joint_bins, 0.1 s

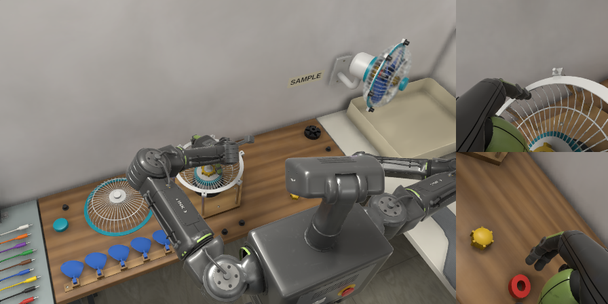R joints 92 89 -121 128 48 -35 38, 367 -323 37, 0 0 -100, 94 34 0, 51, tips 15 14 124, 23 80 125, 6 80 125, -10 40 66, -21 39 59. L joints 104 16 -118 99 49 -71 110, 561 40 130, 19 2 -98, -96 -19 -19, 96, tips 19 28 116, 21 -107 124, 5 -118 122, -10 -43 56, -22 -42 51. Torso joints 402. Base. Camera -282 403 1222, 58 -31 -76, -41 -91 6

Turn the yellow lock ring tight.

128 128 128 127 127 129 128 136 128 128 128 128 128 128 128 128 128 128 128 128 128 128 128 128 130 129 130 137 130 125 255 129 129 127 128 128 128 128 131 129 128 128 128 128 128 128 129 128 128 128
